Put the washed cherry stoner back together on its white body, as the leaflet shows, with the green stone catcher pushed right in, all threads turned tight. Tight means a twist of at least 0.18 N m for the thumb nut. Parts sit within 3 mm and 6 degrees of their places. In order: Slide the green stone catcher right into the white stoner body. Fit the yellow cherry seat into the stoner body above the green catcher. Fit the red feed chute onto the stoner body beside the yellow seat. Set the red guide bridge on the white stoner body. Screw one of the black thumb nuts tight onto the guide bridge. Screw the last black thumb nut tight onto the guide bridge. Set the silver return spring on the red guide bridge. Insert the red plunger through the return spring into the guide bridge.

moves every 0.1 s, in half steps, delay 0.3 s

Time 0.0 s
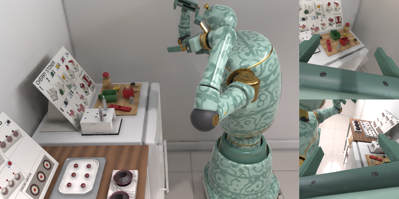C532 R541615640482518403409459509110e546677701 L520618534432533565569499572110e534652454

hold
R504494500e513494505 L503492499e514490491
R506478500e532480513 L506478500e537472476
R508460501499500502500e545462516 L509460499499500502500e555454470
R508448501e548448515 L509446499e555446475
R502446501e544442513 L503444499e549444481
R497452501e539446511 L498450499e540450486
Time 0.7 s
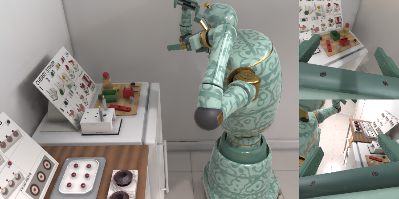C532 R541612640482518403409459509110e548675702 L520615534432533565569499573110e537649452

R496460500e531454508 L496460500e535458488
R494474500e525468503 L496474500e530472488
R494488500501500498500e517484500 L496490499501500498500e523486490
L498500499e511498494
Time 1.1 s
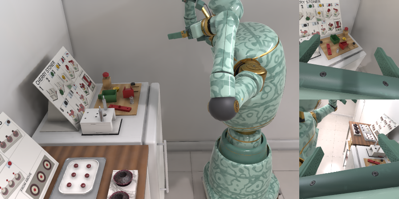C532 R542601640482517403409459509110e558664705 L521604534432533565569499572110e547638448

hold
R500500500
hold
B501501500
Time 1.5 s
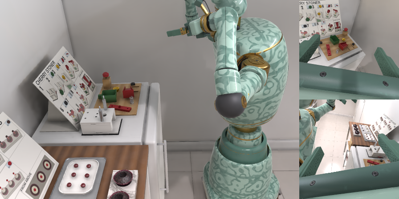C532 R541599640483518403409459509110e561659706 L520602534432533566569498572110e552634446

B503505500
B508512500
B514521500
B520528500
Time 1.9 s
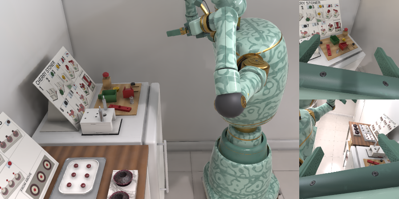C532 R540599640483518403409459509110e561659705 L520601534432533565569499572110e552634446

B523533500
B526537500
B528540500
B528540500
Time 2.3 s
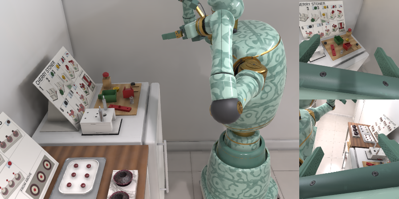C532 R533599629483518403409459509110e554660694 L512602522432533565569498572110e545634435

B527539500
B526537500
B523532500
B518527500
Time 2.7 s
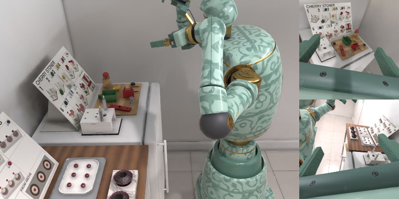C532 R524599614483518403409459509110e546659681 L503602507432533565569498572110e536634422

B513520500
B508511500
hold
hold
